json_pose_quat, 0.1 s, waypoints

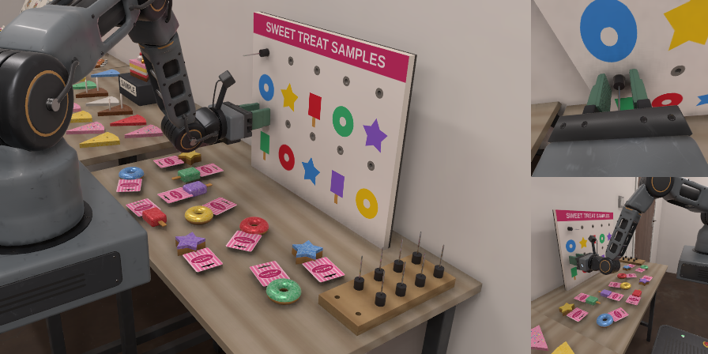R 616 286 149, 100 1 0, 1 -100 1, 32. Camera -63 -700 571, 52 74 -43, 82 -57 3
{"arm": {"position": [0.616, 0.286, 0.149], "rotation": [0.001, 0.708, 0.004, 0.706], "gripper": 0.032}}

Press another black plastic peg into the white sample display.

{"arm": {"position": [0.605, 0.288, 0.149], "rotation": [-0.001, 0.708, 0.004, 0.706]}}
